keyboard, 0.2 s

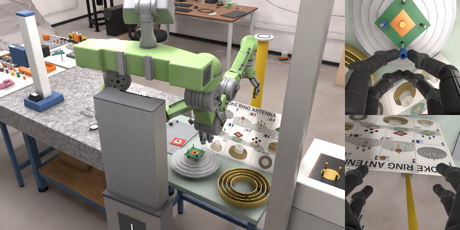R 353 794 1579, 0 100 0, -88 0 47, 100, tips 18 -58 146, 18 58 147, -18 58 147, -18 -58 147. L 146 983 1424, 0 100 0, -19 0 98, 9, tips 18 13 146, 18 -12 146, -18 -5 146, -18 8 146. Base. Camera 1139, -1 50 86, 100 2 0

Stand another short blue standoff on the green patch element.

L> f8 x9
